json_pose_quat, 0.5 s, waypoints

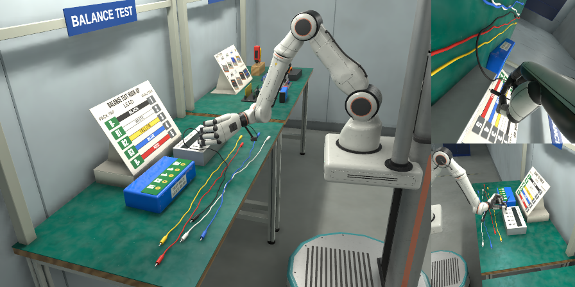R 717 21 117, 97 -7 -23, 7 100 -2, 0, tips 25 56 155, 27 75 157, 9 62 95, -14 58 85, -30 58 77. Base. Camera 229 1411 756, 26 -87 -42, -96 -26 -5
{"arm": {"position": [0.717, 0.021, 0.117], "rotation": [0.618, 0.020, 0.785, -0.030], "gripper": 0.000, "thumb": [0.025, 0.056, 0.155], "index": [0.027, 0.075, 0.157], "middle": [0.009, 0.062, 0.095], "ring": [-0.014, 0.058, 0.085], "little": [-0.030, 0.058, 0.077]}, "base": [0.000, 0.000, 0.000]}

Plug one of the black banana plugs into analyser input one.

{"arm": {"position": [0.716, 0.019, 0.103], "rotation": [0.618, 0.019, 0.786, -0.031], "gripper": 0.001, "thumb": [0.025, 0.059, 0.153], "index": [0.027, 0.071, 0.155], "middle": [0.009, 0.062, 0.098], "ring": [-0.014, 0.058, 0.088], "little": [-0.030, 0.057, 0.079]}}
